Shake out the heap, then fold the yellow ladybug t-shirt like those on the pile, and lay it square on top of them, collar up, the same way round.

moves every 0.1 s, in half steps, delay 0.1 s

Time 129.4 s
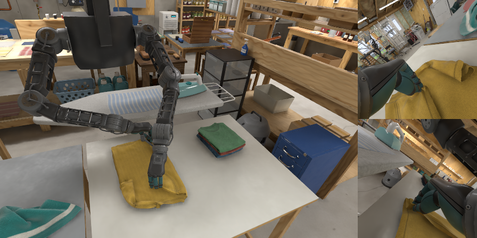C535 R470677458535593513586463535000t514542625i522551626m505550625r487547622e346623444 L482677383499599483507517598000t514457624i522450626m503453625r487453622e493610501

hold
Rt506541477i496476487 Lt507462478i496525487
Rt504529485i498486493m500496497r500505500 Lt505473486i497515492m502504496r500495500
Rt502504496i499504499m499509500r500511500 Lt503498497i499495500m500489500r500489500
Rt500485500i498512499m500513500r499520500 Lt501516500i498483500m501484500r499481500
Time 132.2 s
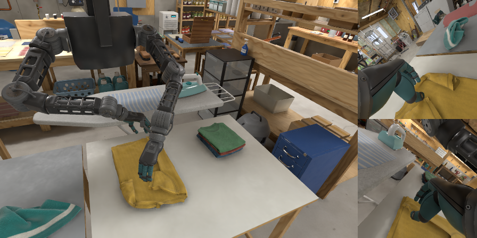C535 R458660453515599506592484537029t515525624i521569626m504569625r488569622e341609435 L474660384497599488532512594029t515475624i521431625m504431625r488431622e498603500

R469482485495500509500 L478484510502516499500
R472488486497500508500 L481488511502514499500
R480492489499500507500 L486492508502512499500
R485494491 L489494505503508501500
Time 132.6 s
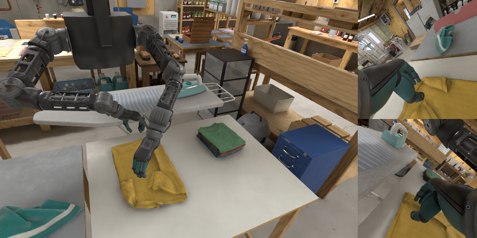C535 R452657450509599504592490537029t515525624i521569626m504569625r488569622e337605433 L470657386496599490542511590029t515475624i521431625m504431625r488431622e498602500

R492496497499498503500
L498500501
hold
hold
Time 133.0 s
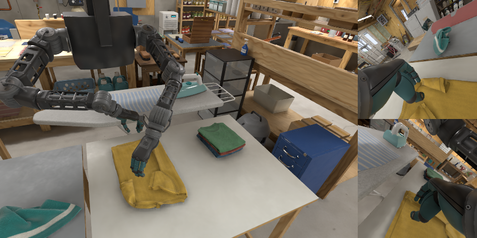C535 R451657450508600503592491538029t515525624i521569626m504569625r488569622e337604433 L469657387495599491543510589029t515475624i521431625m504431625r488431622e498602500

R493500494t500497500i500503500m500503500r500503500 L496500502497502499500t500501500i500499500m500499500r500499500
R483500492 L492500501497506499500
R472502486502502499500 L486502502497510499500
R464504483 L479504502497512499500
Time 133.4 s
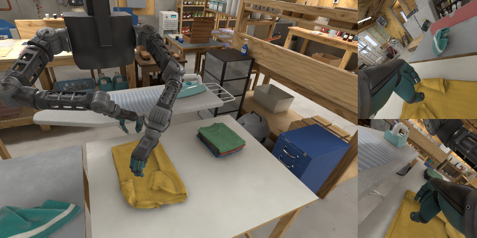C535 R449657448508600503592491538034t515522624i521571626m504571625r488572622e335604433 L468657387496599490546511588031t515476624i521431625m504430625r488430622e498602500

R458508479501500497500 L477508503496514500500
R456510478 L477510503496516500500
R456512478501500497500 L479512502495516498500
R458514479 L479514502495516498500
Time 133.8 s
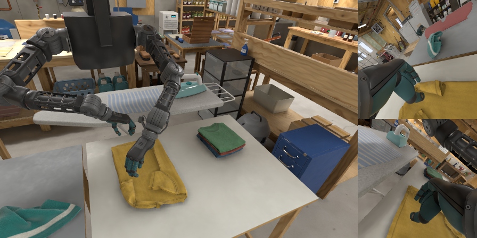C535 R441658444510599504592489537035t515522624i521572626m504572625r488572622e327604435 L463659387495599487555513582031t515476624i521431625m504430625r488430622e497604500

R462516482501500497500 L482518503495516498500
R467518484 L485520505495516498500
R470520487501500497500 L486520504496516500500
R474522485 L490520502496516500500
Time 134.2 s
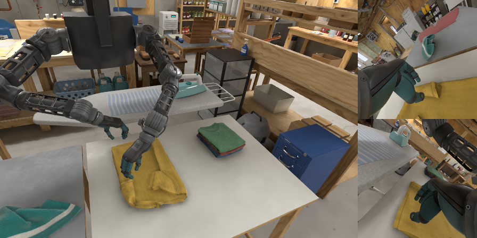C535 R432662440512599505592487537035t515522624i521572626m504572625r488572622e318604438 L459663388494598484566516574031t515476624i521431625m504430625r488430622e493607500

R477522488502500499500 L492522501496516500500
R481524491502500499500 L494522501495512498500
R484530494e492502506 L496528502497508499500
R487536495 L496530502
